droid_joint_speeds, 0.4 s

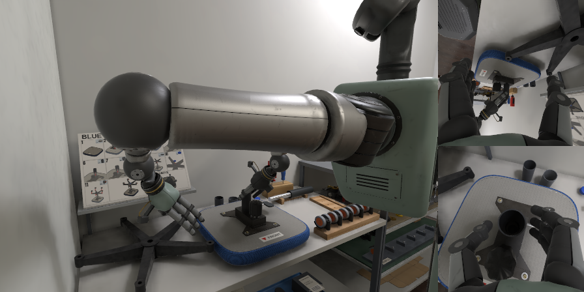R joints 99 24 -121 120 -63 -48 -92, 562 -104 175, 68 1 -74, 5 -100 3, 67, tips 0 -43 145, 23 42 147, 0 42 147, -23 42 146. L joints 110 67 -122 102 -51 28 -42, 523 291 223, 7 -54 -84, 99 13 0, 126, tips 0 76 145, 23 -74 147, 0 -74 147, -23 -74 147. Torso joints 628. Base. Camera -57 690 568, 69 -70 -17, -71 -70 -2

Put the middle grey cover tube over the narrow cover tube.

[0.13, 0.04, 0.10, 0.04, -0.12, 0.19, 0.05, 0.47, 0.000, 0.000, 0.000, 0.000, 0.000, 0.000, 0.000, 0.000, 0.000, 0.000, 0.000, 0.000, 0.00, 0.00, 0.00, 0.00, 0.00, 0.00, 0.00, 0.00, 0.000, 0.000, 0.000, 0.000, 0.000, 0.000, 0.000, 0.000, 0.000, 0.000, 0.000, 0.000, 0.000, 0.000, 0.000, 0.000]
